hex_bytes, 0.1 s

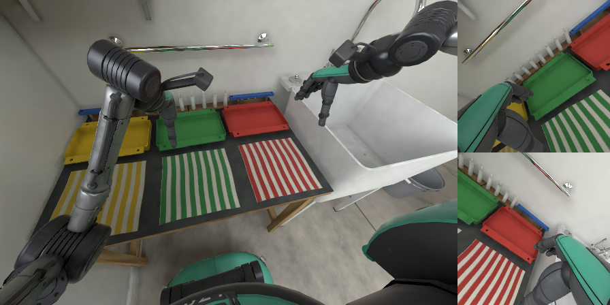R 238 253 364, 0 100 0, -24 0 97, 96, tips 15 -12 123, 21 106 124, 4 106 125, -13 107 122, -28 104 102. L -140 297 314, 0 100 0, 24 0 -97, 96, tips 15 12 123, 21 -106 124, 4 -106 125, -13 -107 122, -28 -104 102. Base. Head -14 42. Camera 500, 3 79 62, 100 -4 0

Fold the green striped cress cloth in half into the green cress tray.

8008008008008008000008008008008008008008008008008008008008008008008008008008008008000008008008007F380080080086680080081A80D800800800804803802800800
